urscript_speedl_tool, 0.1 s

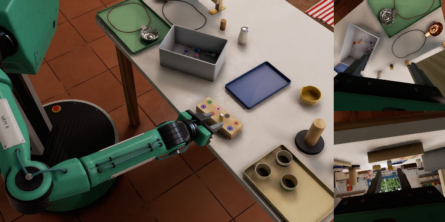R 127 926 650, 66 47 58, -66 0 75, 39. L 39 731 1145, 0 100 0, 11 0 99, 110. Camera 1003, -2 80 60, 100 2 0

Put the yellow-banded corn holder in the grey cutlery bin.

speedl(in_tool([0.000, 0.003, 0.062, 0.00, 0.00, 0.00]), a=5) # right
rq_move(164) # right
speedl(in_tool([0.000, 0.000, 0.000, 0.00, 0.00, 0.00]), a=5) # left
rq_move(0) # left
